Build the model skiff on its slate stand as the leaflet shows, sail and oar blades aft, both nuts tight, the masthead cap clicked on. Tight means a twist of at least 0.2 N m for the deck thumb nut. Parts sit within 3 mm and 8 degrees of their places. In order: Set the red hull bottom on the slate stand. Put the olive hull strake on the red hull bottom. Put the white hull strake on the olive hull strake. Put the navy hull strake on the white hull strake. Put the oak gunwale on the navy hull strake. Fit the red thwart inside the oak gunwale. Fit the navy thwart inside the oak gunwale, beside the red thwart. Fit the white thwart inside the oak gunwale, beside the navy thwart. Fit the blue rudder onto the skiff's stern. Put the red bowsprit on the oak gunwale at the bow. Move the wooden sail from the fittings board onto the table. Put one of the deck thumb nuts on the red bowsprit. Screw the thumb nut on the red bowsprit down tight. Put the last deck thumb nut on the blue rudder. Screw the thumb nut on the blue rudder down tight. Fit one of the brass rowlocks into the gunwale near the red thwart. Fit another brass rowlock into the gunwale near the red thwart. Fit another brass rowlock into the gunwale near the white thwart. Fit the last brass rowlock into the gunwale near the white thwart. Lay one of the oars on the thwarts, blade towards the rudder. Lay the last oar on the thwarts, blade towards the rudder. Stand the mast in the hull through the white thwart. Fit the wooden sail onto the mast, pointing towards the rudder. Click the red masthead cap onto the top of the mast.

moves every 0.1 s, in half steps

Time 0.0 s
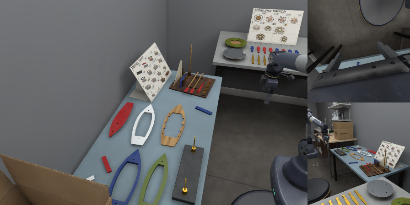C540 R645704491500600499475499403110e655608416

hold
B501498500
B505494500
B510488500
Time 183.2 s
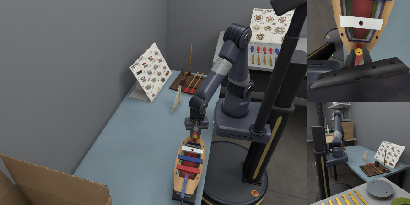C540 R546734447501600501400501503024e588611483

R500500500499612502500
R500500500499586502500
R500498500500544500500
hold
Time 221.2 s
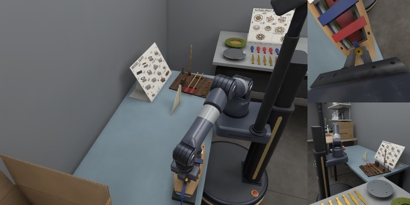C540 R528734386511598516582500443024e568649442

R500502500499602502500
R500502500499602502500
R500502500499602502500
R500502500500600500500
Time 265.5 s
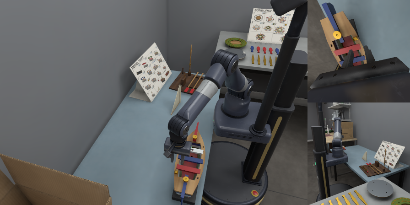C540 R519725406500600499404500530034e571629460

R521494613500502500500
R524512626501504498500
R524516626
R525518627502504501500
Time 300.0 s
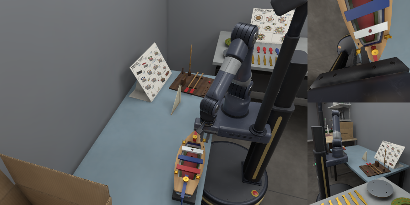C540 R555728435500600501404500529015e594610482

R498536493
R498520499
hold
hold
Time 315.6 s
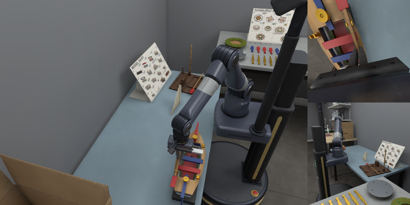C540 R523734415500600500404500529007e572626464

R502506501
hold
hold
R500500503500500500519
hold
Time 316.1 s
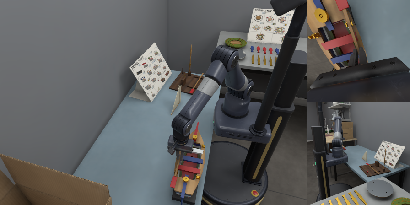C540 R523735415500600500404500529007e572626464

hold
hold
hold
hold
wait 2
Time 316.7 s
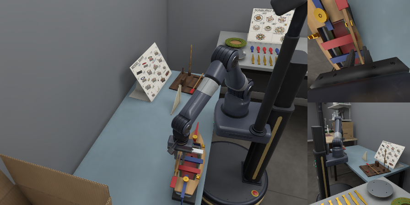C540 R523735415500600500404500529026e572626464

R503478503
R505458510
R512448542
R520456578501502498500
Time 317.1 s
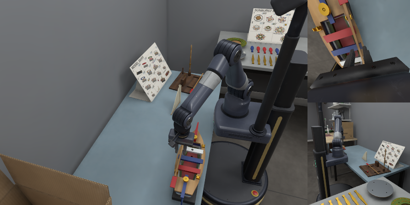C540 R525727421500600500404500529026e575622468

R529478604
R533504618500504500500
R532516622
R532516622500502500500
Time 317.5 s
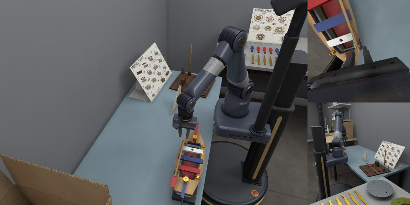C540 R531727446500600499405500531026e582613482

R535516622501504498500
R533518624
R532518622500502500500
R532518622502504501500
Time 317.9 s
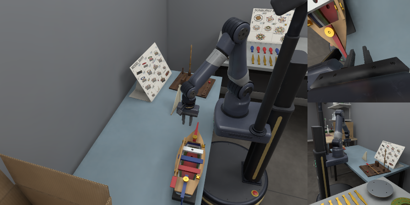C540 R538731473500600499406501534026e588609494

R533518624
R533518624503502500500
R532518622501504498500
R532518625
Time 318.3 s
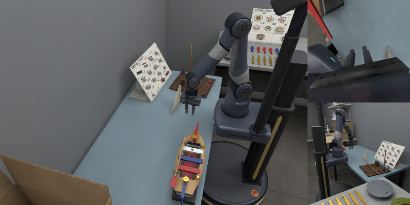C540 R546735499501600499407501536026e593607503

R532518622502502501500
R532518622503504500500
R532518625503504500500
R531518627
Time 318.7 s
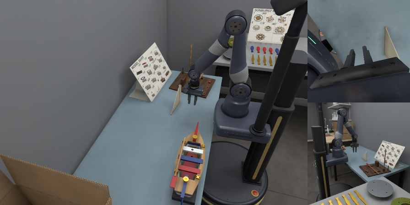C540 R553739525500600498408501538026e593607512

R532518625503502500500
R531518624503504500500
R531518627
R531518627501504498500
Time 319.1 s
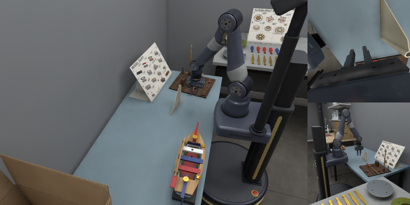C540 R560743552500600498409501540026e590609525

R532518625
R533518624503502500500
R534520627503504500500
R531520627
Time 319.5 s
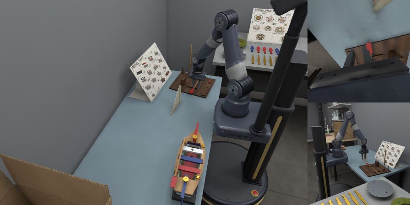C540 R567748578500600498410500543026e590615541

R529518625503502497500
R531518624503502497500
R532518620503504500500
R530518613
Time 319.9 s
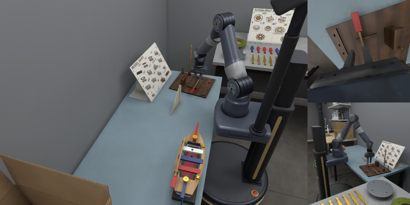C540 R574752604500600499411500545026e592623557

R521516586
R514512560501502498500
R508508533
R504506517
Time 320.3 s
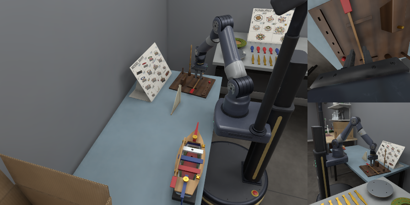C540 R577754616500600499411501546026e594629566

R500502506
hold
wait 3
R500500497
R498500496
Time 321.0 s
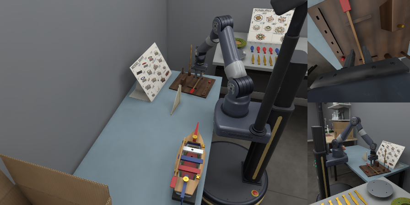C540 R577755616500600499411501546026e594630566

hold
hold
hold
R501516498
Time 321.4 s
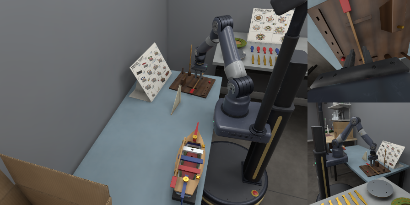C540 R576755616500600499411501546026e594630566

R501534498
R500542500
R500536500
R501522498
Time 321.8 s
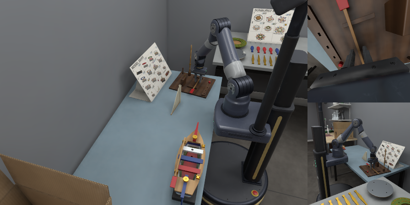C540 R576763616501600499411501546026e592634570

hold
hold
hold
R498500499500500500474
hold
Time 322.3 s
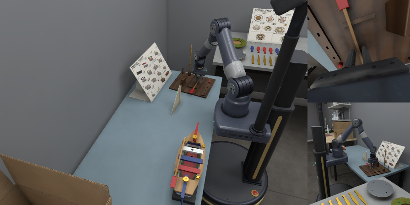C540 R576764616500600499411501546017e592635571

hold
R501498498
hold
hold
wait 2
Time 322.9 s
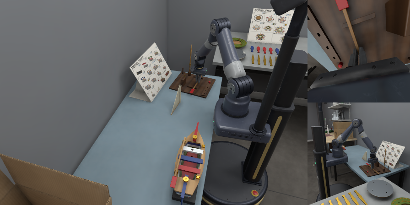C540 R576763616500600499411501546007e592635571

R500478497
R499454492
R497430473
R493418449500498500500
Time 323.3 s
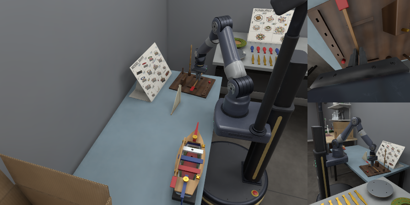C540 R576755613500600500411501546007e593629565

R490428417
R486448393499498502500
R484466381499496502500
R482474374
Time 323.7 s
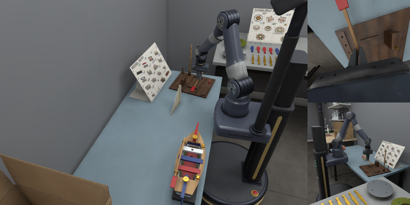C540 R573742592500600500410500544007e595616546

R481480372498498499500
R482482374498496499500
R484480375499496502500
R484480375499498502500
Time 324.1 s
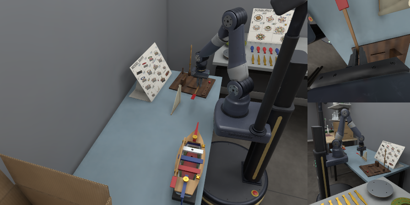C540 R569738565500600500409500542007e598608528

R482480374499498502500
R482480374497496500500
R483480372497496500500
R481480375
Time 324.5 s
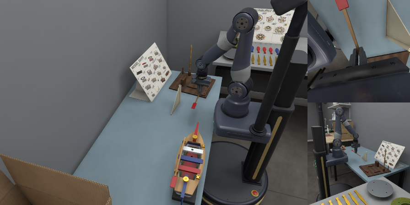C540 R566733537501600501408500540007e606605512

R481480375497496500500
R482480374
R482480374497496500500
R482482374
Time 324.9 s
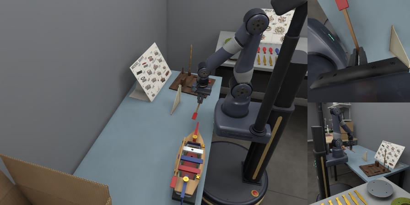C540 R562729510501600501407500537007e614604506

R479480374497498500500
R481480372497498500500
R481480372496496499500
R481480372
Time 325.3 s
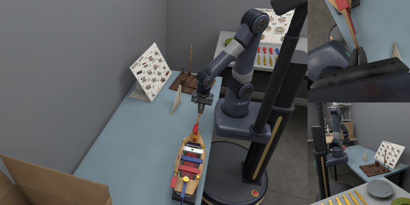C540 R558725483500600501406500535007e611604505

R481480372497498500500
R481480372497496500500
R481480372
R481480372498498499500
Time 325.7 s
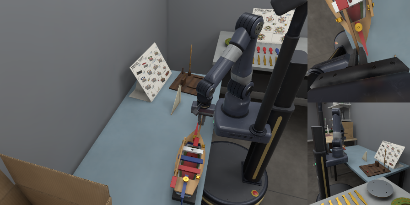C540 R554721456500600501406500533007e602605496

R481480372498496499500
R481480375
R481482372499498502500
R482490377499498502500
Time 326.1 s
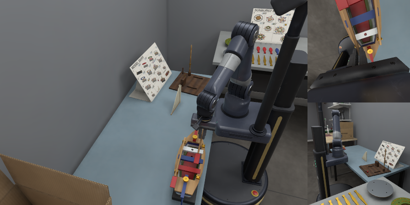C540 R550717429500600501405500531007e594610482

R485514389498496499500
R486538409
R490554441
R494556471
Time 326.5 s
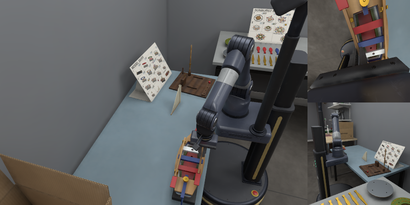C540 R547724409501600502404501529007e587618467

R498540490
R500522497
R502508501
hold
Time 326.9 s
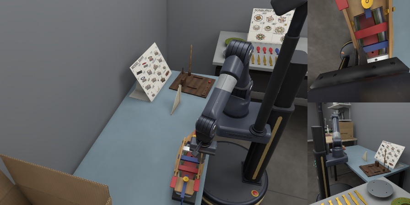C540 R547730407501600501404501529007e585620464

hold
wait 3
R499498504
hold
hold
